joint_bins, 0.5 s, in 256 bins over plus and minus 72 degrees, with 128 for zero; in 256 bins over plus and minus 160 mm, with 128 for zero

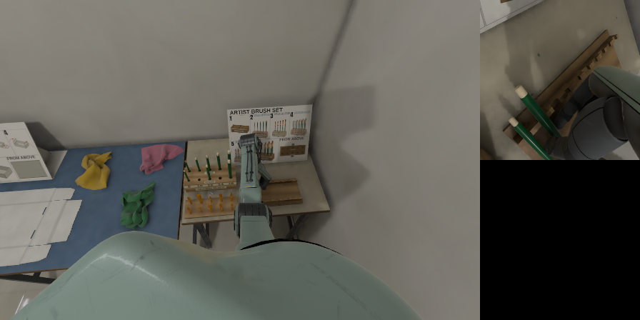R joints -39 30 59 -16 -106 69, 483 296 792, -58 -2 -82, 64 -63 -44, 5, tips 19 39 149, 21 74 150, 8 53 90, -13 49 80. Torso joints 707. Base. Head 40 54. Camera 86 47 1677, 45 37 -81, 64 -77 0

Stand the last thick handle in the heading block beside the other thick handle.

128 128 128 128 128 128 0 128 133 128 128 125 129 128 128 128 128 128 128 128 128 128 128 128 128
